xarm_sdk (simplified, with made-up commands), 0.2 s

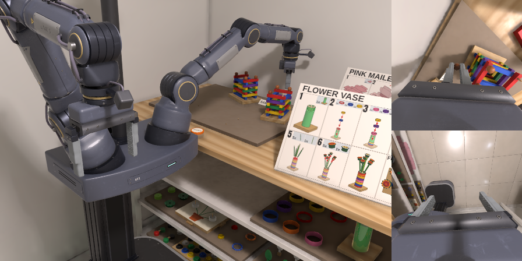R 428 -317 1089, 0 0 -100, 0 -100 0, 110. L 135 798 950, 1 0 -100, 53 -85 0, 14. Base. Camera 1011 -647 1426, -66 64 -39, 70 71 0
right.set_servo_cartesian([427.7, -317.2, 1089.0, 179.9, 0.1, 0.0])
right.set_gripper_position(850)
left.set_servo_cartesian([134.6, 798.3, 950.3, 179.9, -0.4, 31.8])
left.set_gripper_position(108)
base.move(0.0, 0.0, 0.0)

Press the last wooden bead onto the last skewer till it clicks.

right.set_servo_cartesian([427.8, -317.4, 1088.9, 180.0, 0.1, 0.0])
left.set_servo_cartesian([151.4, 764.5, 986.8, 179.7, -0.3, 31.7])
left.set_gripper_position(1)
